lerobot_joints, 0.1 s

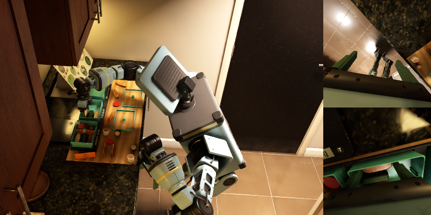R joints 120 40 -88 71 -89 93 45, 618 -304 32, 0 2 -100, -23 -97 -2, 86. L joints 144 69 -78 125 120 -113 83, 343 318 208, 0 0 -100, 35 -94 0, 110. Torso joints 392. Base. Camera 519 1207 1446, -17 -72 -67, -98 18 6
{"right_j1.pos": 120.1, "right_j2.pos": 39.9, "right_j3.pos": -88.1, "right_j4.pos": 71.4, "right_j5.pos": -88.8, "right_j6.pos": 93.0, "right_j7.pos": 44.8, "right_grip.pos": 78, "left_j1.pos": 144.2, "left_j2.pos": 69.1, "left_j3.pos": -77.7, "left_j4.pos": 124.8, "left_j5.pos": 120.5, "left_j6.pos": -113.4, "left_j7.pos": 83.3, "left_grip.pos": 100, "t1.pos": 392.1, "forward.pos": 0.0, "left.pos": 0.0, "turn_left.pos": 0.0}

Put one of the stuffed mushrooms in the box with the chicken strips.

{"right_j1.pos": 119.3, "right_j2.pos": 42.2, "right_j3.pos": -85.7, "right_j4.pos": 72.0, "right_j5.pos": -86.1, "right_j6.pos": 91.1, "right_j7.pos": 43.3, "right_grip.pos": 78, "left_j1.pos": 144.2, "left_j2.pos": 69.1, "left_j3.pos": -77.7, "left_j4.pos": 124.8, "left_j5.pos": 120.5, "left_j6.pos": -113.4, "left_j7.pos": 83.4, "left_grip.pos": 100, "t1.pos": 392.2, "forward.pos": -0.1, "left.pos": -0.1, "turn_left.pos": 0.0}
